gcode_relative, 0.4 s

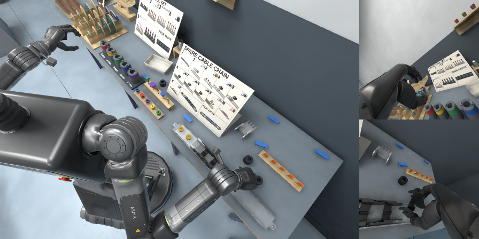R 13 -598 101, -7 -5 -100, 41 -91 1, 52, tips 15 14 124, 24 81 125, 7 81 125, -10 41 58, -21 40 52. L 468 199 330, 68 -19 -71, -68 19 -71, 41, tips 15 -19 124, 24 -75 125, 6 -74 125, -10 -40 66, -22 -39 59. Base. Camera -117 -401 817, 45 11 -88, 17 -99 -3

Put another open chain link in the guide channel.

T1 G91 G1 X1.3 Y6.1 Z1.7 A-7.0 B14.3 C14.1 S37.1
T1 M100 (ring) -0.4 0.8 -1.1
T1 M100 (little) -0.4 0.9 -1.0
T2 G91 G1 X0.1 Y-0.3 Z0.0 A0.0 B0.0 C0.0 S41.0
